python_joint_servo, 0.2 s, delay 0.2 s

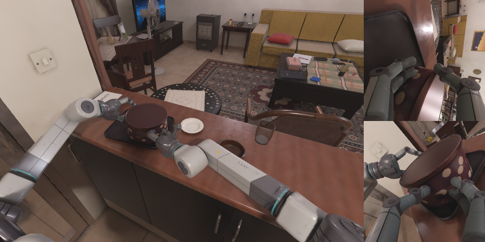R joints 62 -10 -83 55 -124 1 -51, 522 399 1014, 40 90 -16, 69 -41 -60, 35, tips 0 2 139, 12 54 146, -12 53 146. L joints -1 50 20 85 -101 46 -45, 604 574 1015, 84 -12 -52, 49 -22 84, 31, tips 0 26 146, 12 -22 146, -12 -23 147. Torso joints 323. Camera 102 44 1513, 68 36 -64, 45 -89 -2
right.servo_j([1.078, -0.183, -1.452, 0.963, -2.170, 0.026, -0.887])
right.gripper.move(0.035)
right.move_thumb(0.000, 0.002, 0.139)
right.move_index(0.012, 0.054, 0.146)
right.move_middle(-0.012, 0.053, 0.146)
left.servo_j([-0.022, 0.873, 0.350, 1.484, -1.763, 0.797, -0.778])
left.gripper.move(0.031)
left.move_thumb(0.000, 0.026, 0.146)
left.move_index(0.012, -0.022, 0.146)
left.move_middle(-0.012, -0.023, 0.147)
torso.move(0.323)

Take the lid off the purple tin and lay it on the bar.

right.servo_j([1.232, -0.236, -1.663, 0.893, -2.084, -0.115, -0.655])
right.gripper.move(0.041)
right.move_thumb(0.000, -0.014, 0.147)
right.move_middle(-0.012, 0.032, 0.147)
left.servo_j([-0.036, 0.864, 0.343, 1.510, -1.753, 0.813, -0.756])
left.gripper.move(0.013)
left.move_thumb(0.000, 0.020, 0.144)
left.move_index(0.012, -0.023, 0.146)
left.move_middle(-0.012, -0.013, 0.143)
